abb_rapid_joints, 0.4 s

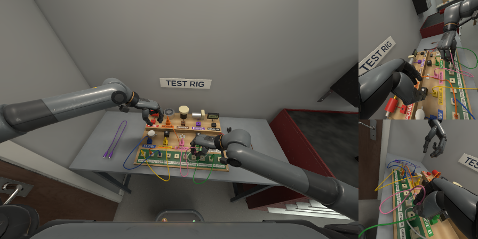R joints 8 66 -42 137 54 -40 13, 395 -80 92, -10 26 -96, 64 75 14, 2, tips 17 38 123, 24 55 124, 6 58 125, -14 43 56. L joints 57 77 -59 122 101 -49 -4, 500 116 204, -18 -10 -98, -51 86 0, 27, tips 17 -25 123, 25 -68 124, 6 -68 125, -13 -40 66. Torso joints 750. Base. Head 0 49. Camera 129 0 642, 66 0 -75, 0 -100 0
T_ROB_R: MoveAbsJ [8.3,66.2,-42.5,137.1,54.3,-39.9,13.5], vmax, fine, tool0;
T_ROB_R: g_MoveTo 1.9;
T_ROB_R: Set_thumb [16.9,37.9,123.2];
T_ROB_R: Set_index [24.2,54.8,124.3];
T_ROB_R: Set_middle [5.6,57.9,125.1];
T_ROB_R: Set_ring [-13.6,42.8,56.2];
T_ROB_L: MoveAbsJ [57.1,76.9,-59.2,122.1,100.7,-48.9,-3.5], vmax, fine, tool0;
T_ROB_L: g_MoveTo 26.7;
T_ROB_L: Set_thumb [16.7,-25.2,123.3];
T_ROB_L: Set_index [25.5,-68.4,124.5];
T_ROB_L: Set_middle [5.6,-68.4,124.5];
T_ROB_L: Set_ring [-13.1,-40.2,66.4];
Set_torso [749.6];
Set_base [0.0,0.0,0.0];
Set_head [0.0,48.6];

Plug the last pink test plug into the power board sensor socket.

T_ROB_R: MoveAbsJ [7.6,63.4,-45.4,133.1,52.1,-37.9,11.0], vmax, fine, tool0;
T_ROB_R: g_MoveTo 0.0;
T_ROB_R: Set_thumb [19.0,54.2,117.1];
T_ROB_R: Set_index [23.2,47.7,121.5];
T_ROB_R: Set_middle [5.6,47.9,120.2];
T_ROB_R: Set_ring [-13.5,42.9,56.1];
T_ROB_L: MoveAbsJ [57.1,76.8,-59.3,121.9,100.7,-49.0,-3.6], vmax, fine, tool0;
T_ROB_L: Set_thumb [16.6,-25.3,123.3];
T_ROB_L: Set_index [26.0,-69.2,125.0];
T_ROB_L: Set_middle [5.6,-68.9,124.8];
T_ROB_L: Set_ring [-13.4,-39.9,66.9];
